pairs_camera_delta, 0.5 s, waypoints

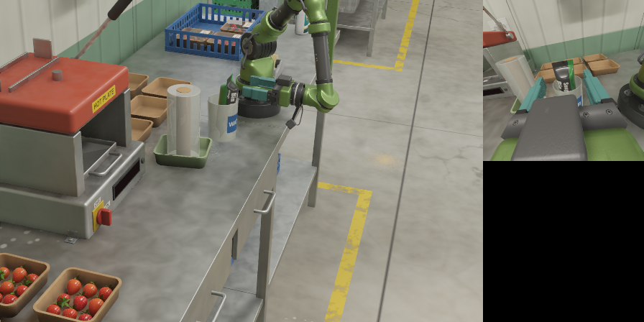R 26 -212 2042, -96 -19 21, 27 -44 85, 76. Camera 938, 4 -88 -47

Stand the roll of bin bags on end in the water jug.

position x=+41 y=-10 z=-18 rotation rx=+0.1 ry=-0.1 rz=+0.2
